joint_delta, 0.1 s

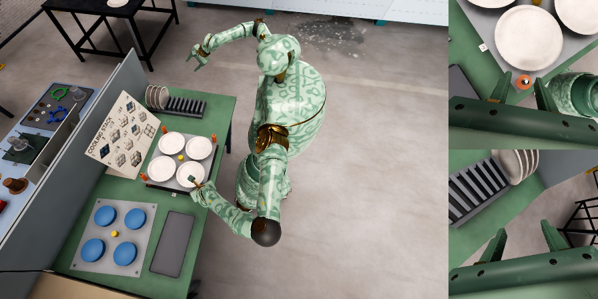R joints 86 74 -82 112 77 -69 -2, 554 -376 243, 65 0 -76, 70 -39 59, 63. L joints 36 98 -62 127 98 -33 -15, 360 351 123, 36 -41 -84, -74 -67 0, 42. Torso joints 339. Base. Camera 162 669 1127, 10 -48 -87, -99 -16 -2

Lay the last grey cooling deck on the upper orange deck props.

L520537541527549453544500 B500500500
